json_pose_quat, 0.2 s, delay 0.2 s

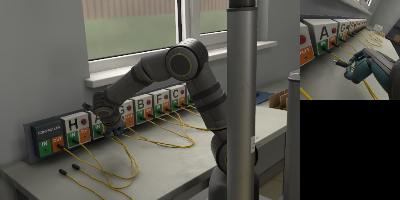R 524 45 66, 45 5 -89, 10 -100 0, 0, tips 14 30 90, 17 44 91, 6 36 55. Base. Camera -392 691 487, 72 -65 -25, -68 -73 -6
{"arm": {"position": [0.524, 0.045, 0.066], "rotation": [0.014, -0.972, -0.047, -0.231], "gripper": 0.000, "thumb": [0.014, 0.030, 0.090], "index": [0.017, 0.044, 0.091], "middle": [0.006, 0.036, 0.055]}, "base": [0.000, 0.000, 0.000]}

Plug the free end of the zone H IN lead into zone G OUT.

{"arm": {"position": [0.537, -0.069, 0.073], "rotation": [-0.003, -0.975, 0.015, -0.221], "thumb": [0.016, 0.041, 0.085], "index": [0.018, 0.034, 0.085], "middle": [0.006, 0.036, 0.054]}}
